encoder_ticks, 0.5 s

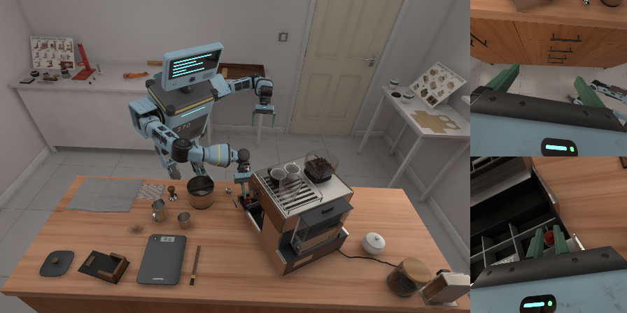R joints 111 3 -102 63 -141 84 102, 709 -86 67, 70 -43 -57, -54 -84 -2, 20. L joints 67 87 -29 128 -76 63 -16, 428 313 173, 43 -49 -76, -80 -60 -7, 110. Torso joints 444. Base. Camera 1264 -728 1075, -54 52 -66, 68 74 3
3309,2083,884,2763,445,3008,3203,20,2805,3044,1716,3500,1186,2763,1869,110,444,0,0,2048

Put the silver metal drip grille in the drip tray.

3372,2124,919,2903,477,3092,3204,28,2805,3043,1716,3500,1185,2763,1871,110,444,0,0,2048
